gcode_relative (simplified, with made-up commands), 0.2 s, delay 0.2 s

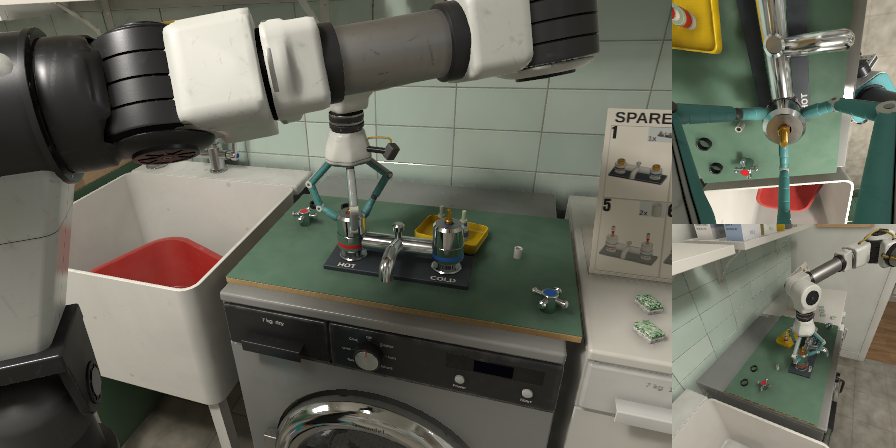R 313 -473 927, 0 0 -100, -31 95 0, 46, tips 0 -28 169, 25 15 170, -26 15 170. Base. Camera -461 -253 1383, 85 -21 -48, -27 -96 -6

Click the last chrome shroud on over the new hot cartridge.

G91 G1 X0.0 Y0.0 Z0.0 A0.0 B0.0 C0.0 S31.3
M100 (thumb) 0.0 1.3 -1.2
M100 (index) 1.1 -0.1 0.9
